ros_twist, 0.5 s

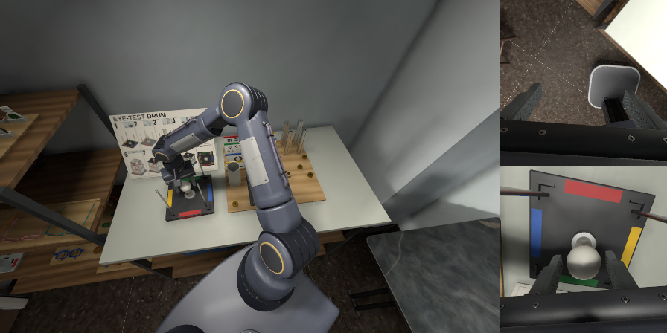R 517 -133 936, 0 0 -100, 28 96 0, 57. L 423 331 1173, 0 0 -100, 0 -100 0, 110. Base. Head -42 52. Camera 29 -50 1602, 45 -41 -79, -67 -74 0

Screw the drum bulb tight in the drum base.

right_twist: {linear: {x: 0.001, y: 0.000, z: -0.001}, angular: {x: 0.00, y: 0.00, z: 0.67}}
right_gripper: {position: 0.039}
left_twist: {linear: {x: 0.000, y: -0.001, z: 0.000}, angular: {x: 0.00, y: 0.00, z: 0.00}}
left_gripper: {position: 0.110}
cmd_vel: {linear: {x: 0.000, y: 0.000}, angular: {z: 0.000}}
head: {pan: 0.00, tilt: 0.00}
